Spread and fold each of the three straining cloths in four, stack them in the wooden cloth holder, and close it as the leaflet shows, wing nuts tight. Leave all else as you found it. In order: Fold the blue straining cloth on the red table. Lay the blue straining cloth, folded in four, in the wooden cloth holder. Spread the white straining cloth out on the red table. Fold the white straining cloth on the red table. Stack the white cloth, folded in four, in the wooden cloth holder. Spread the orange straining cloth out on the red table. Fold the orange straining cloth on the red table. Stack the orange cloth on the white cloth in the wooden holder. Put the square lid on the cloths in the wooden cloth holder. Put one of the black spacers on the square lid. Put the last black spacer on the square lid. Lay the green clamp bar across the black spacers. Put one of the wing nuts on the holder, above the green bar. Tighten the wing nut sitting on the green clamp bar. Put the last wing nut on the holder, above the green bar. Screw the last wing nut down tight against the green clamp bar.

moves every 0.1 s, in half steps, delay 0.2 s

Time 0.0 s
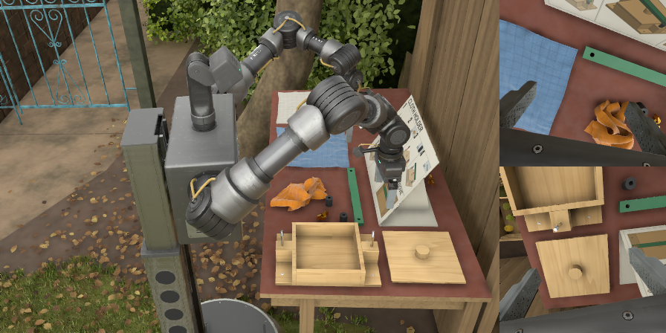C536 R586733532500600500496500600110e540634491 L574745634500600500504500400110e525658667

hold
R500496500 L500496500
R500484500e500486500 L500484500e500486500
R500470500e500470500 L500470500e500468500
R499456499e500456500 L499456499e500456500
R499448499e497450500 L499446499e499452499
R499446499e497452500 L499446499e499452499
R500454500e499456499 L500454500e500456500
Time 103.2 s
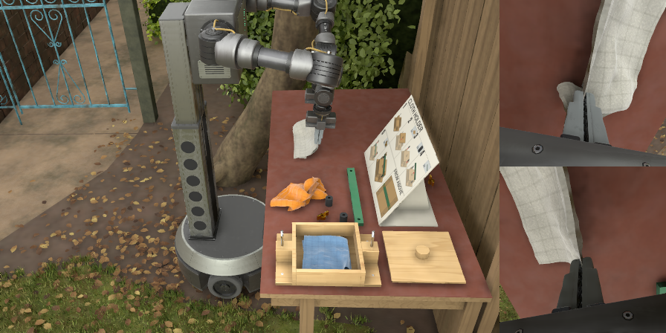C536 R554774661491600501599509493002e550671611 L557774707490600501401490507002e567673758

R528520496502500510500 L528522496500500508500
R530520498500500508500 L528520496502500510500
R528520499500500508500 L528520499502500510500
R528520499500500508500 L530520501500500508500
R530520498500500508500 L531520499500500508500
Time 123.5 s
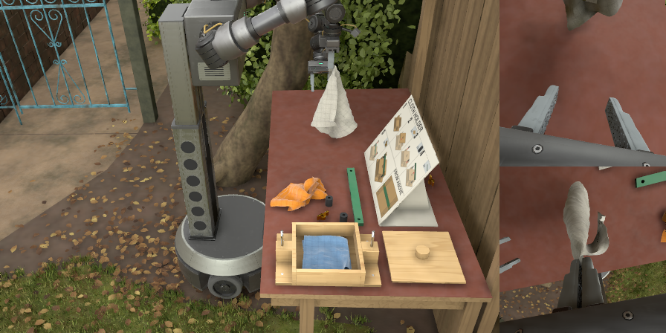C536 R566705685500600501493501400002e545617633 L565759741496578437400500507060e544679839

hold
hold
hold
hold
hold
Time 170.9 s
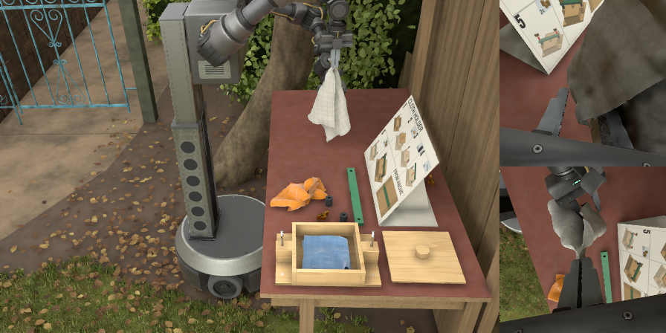C536 R568699673500600500600500500002e533601628 L575754681519564426403500476036e561696795

L500500500500500500490
L500500500500500500493
L500500500500500500474
hold
hold
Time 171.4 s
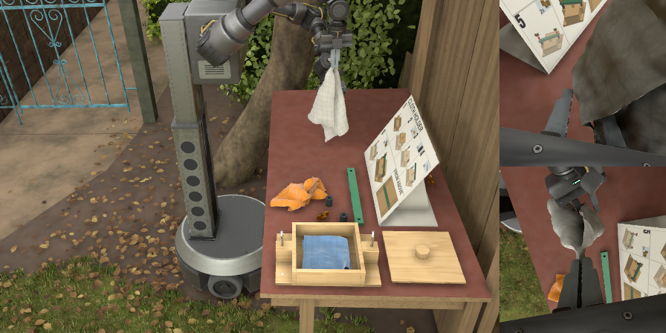C536 R568698673500600500600500500002e533601628 L575754681519564426403500476026e561696795

hold
hold
hold
hold
hold
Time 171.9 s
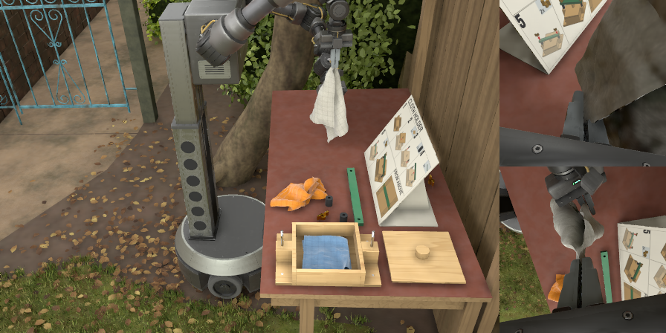C536 R568698674500600500600500500002e533601628 L575754681519564426403500476002e561696795

hold
hold
hold
hold
hold
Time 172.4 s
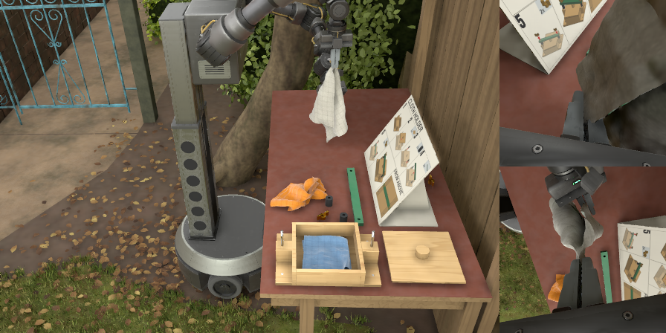C536 R568698674500600500600500500002e533601628 L575754681519564426403500476002e561696795

hold
hold
hold
hold
hold
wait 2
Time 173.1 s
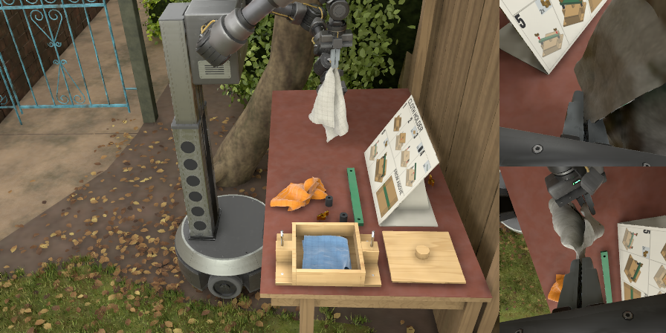C536 R568698674500600500600500500002e533601628 L575754681519564426403500476002e561696795

hold
hold
L499498501
R497500500 L496496510503502500500
R494500503 L495494523506504500500
R492500506 L491490536510506501500
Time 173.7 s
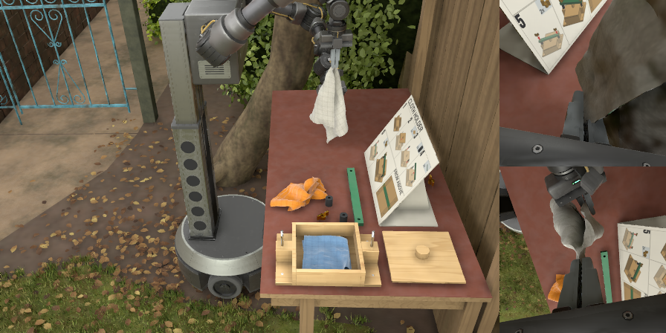C536 R568698674500600500600500500002e533601628 L575754681518564426403500476002e561696795

R487500507500502500500 L488484544511508500500
R486500509 L487482546514508500500
R487500507 L486484547514508500500
R486502506500502500500 L484482546514510500500
R486504506 L486482544513510501500
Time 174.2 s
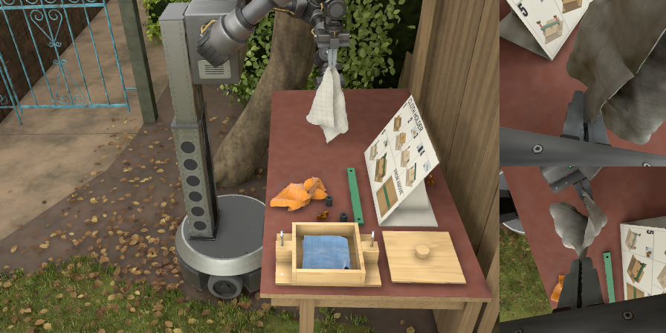C536 R565699675500600500600500499002e532601628 L572751691514571431402502482002e562690800

R485504507 L486480544514508502500e506452517
R485502507501502501500 L484480543516508501500
R483502506 L483478541516510501500
R485504505500502500500 L483480541516510501500
R485504505 L484478543517508502500
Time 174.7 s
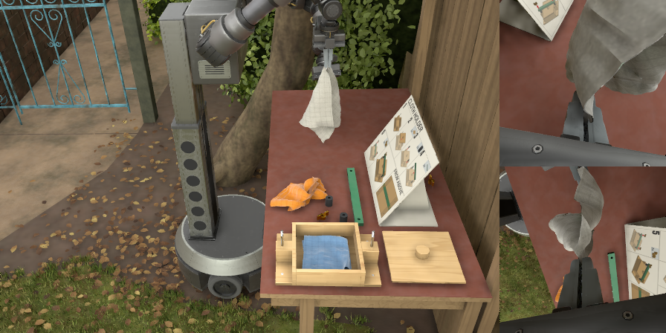C536 R561699677500600500600500497002e532601628 L569746703509579440401504490002e563679805

R485506507500502500500 L483476544517508502500
R483506509 L481476543517510502500
R483508506500502500500 L480476542518512504500
R482508505500502500500 L480474542520510502500
R482510505e499498504 L478472540520510502500
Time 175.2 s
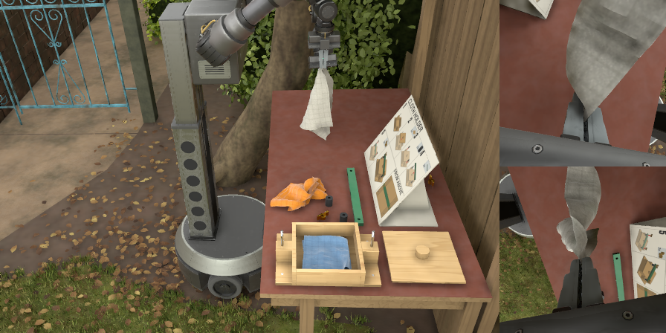C536 R557701679500600500600500496002e533601628 L564740714503587451400503498002e563668808

R482510505500502500500 L478470537520508502500e501444490
R482510505 L480470536520506502500e501444487
R479510505500502500500 L478470535518506501500e500448492
R479510505 L478470532518504501500
R480512506 L477468530518502501500
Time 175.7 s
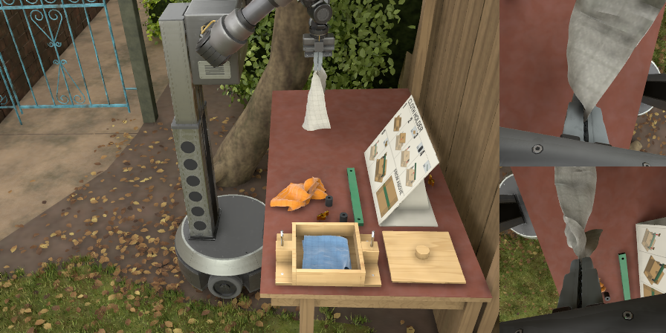C536 R553704680500600500600500494002e533601629 L559733724499594467400501505002e564654807

R480512506 L477466527517500500500
R480514503 L475466526517500500500
R477514503 L474464525517500500500
R477514503 L475462523517502500500
R477516503 L474462522517502500500e487434473
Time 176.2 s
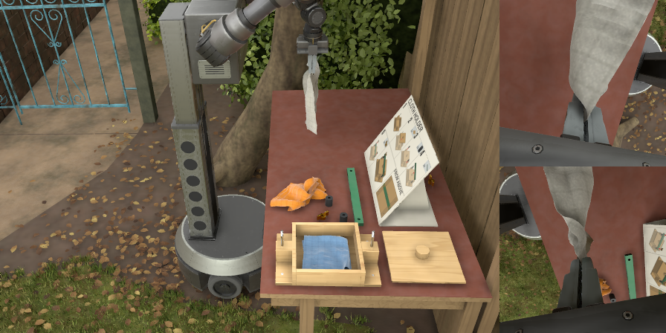C536 R547707681500600500600500493002e534602630 L553724732499598482400500506002e563642803

R479518505 L472462521517500500500e479420467
R480518503 L474460519517500500500
R482512502 L479468513514500500500
R487510502 L485478510511500500500
L493488504
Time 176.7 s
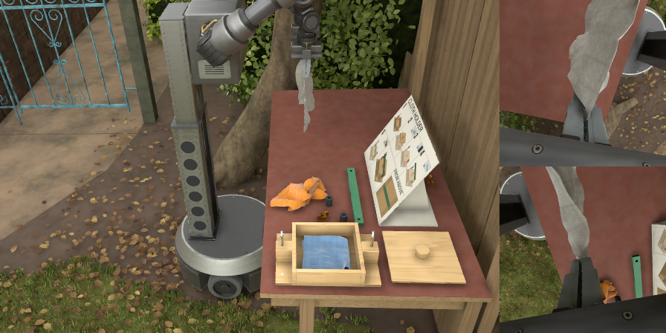C536 R542711682500600500600500493002e536604632 L546714737500600497400500506002e559625797

R499502501
L500500500
hold
hold
hold
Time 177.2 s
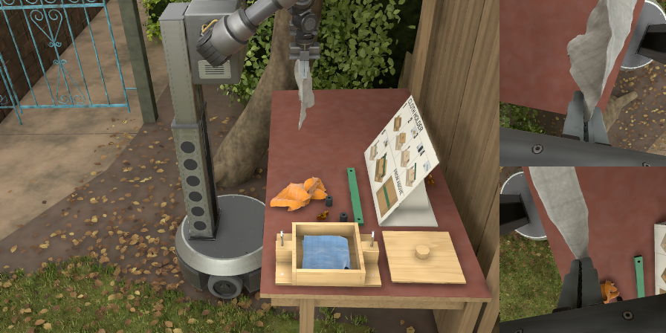C536 R541712682500600500600500493002e537604633 L545712738500600500400500506002e558621794

hold
hold
hold
hold
hold
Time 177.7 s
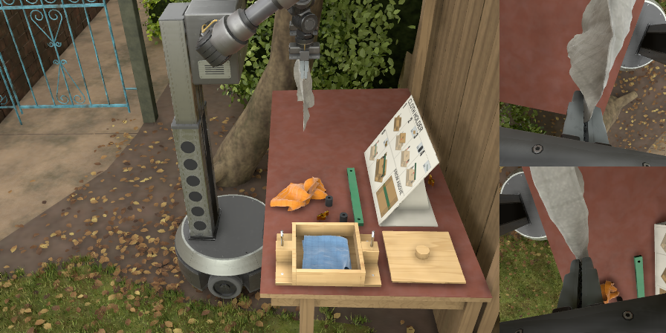C536 R541712682500600500600500493002e537604633 L545712738500600500400500506002e558622794

hold
hold
hold
hold
hold
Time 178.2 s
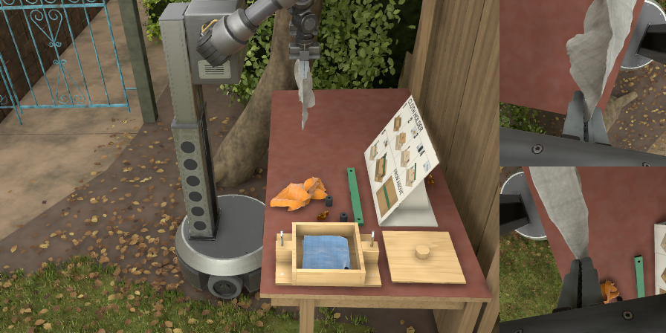C536 R541712682500600500600500493002e537604633 L545712738500600500400500506002e558622794

hold
hold
hold
hold
hold
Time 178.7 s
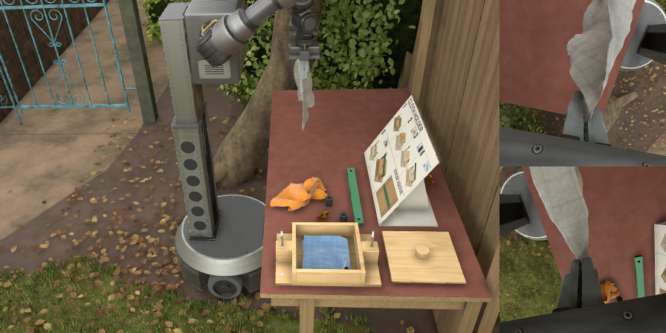C536 R541712682500600500600500493002e537604633 L545712738500600500400500506002e558622794

hold
R487500505500500508500 L488500510500502508500
R472502509502500518500 L474502522502502518500
R459504514503500525500 L461504532501500525500
R454506517502500530500e513518501 L454506537502500530500
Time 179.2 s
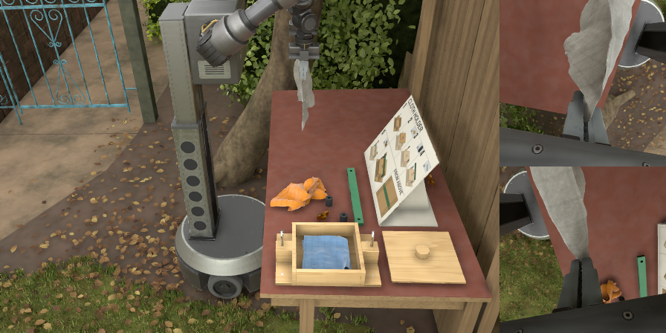C536 R539712683496600500600504493002e537605633 L543712739496600501400496507002e558622795

R454510514501500528500 L453508532502500530500
R455514510502500524500 L455514524501500525500
R459522505501500520500 L461522512501500520500
R463532501500500517500 L465532505502500516500
R470540499502500513500 L473540502502500513500
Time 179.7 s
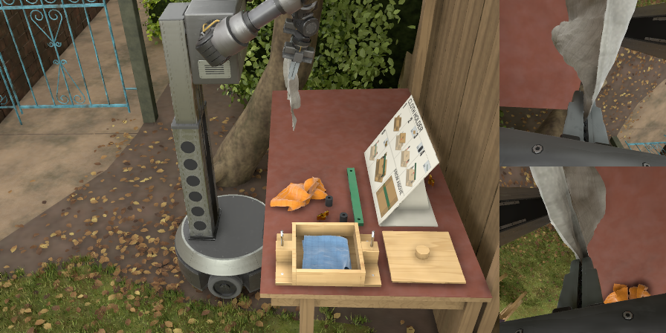C536 R528715686474596502596526493002e540610632 L532715747474596501404474507002e558628804

R482544499500500508500 L482542502500500508500
R501538499 L501536501e508526494
R521530498499500499500 L520528499
R540522496500500494500 L541522498500500494500
R554520493498500493500 L552520497500500492500
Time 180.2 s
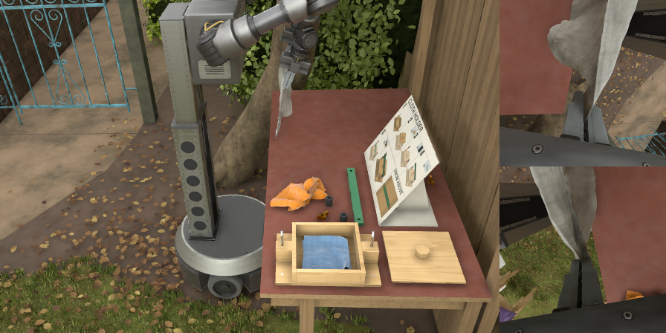C536 R524724687466594502594534493002e547620634 L528724747466594503406466506002e562637803

R562520493498500493500e504504507 L559518496498500493500
R561520494498500493500 L564520497498500493500
R558522497498500493500 L559522498500500494500
R551524496500500494500 L551524499500500494500
R547528495500500494500 L547526497500500494500
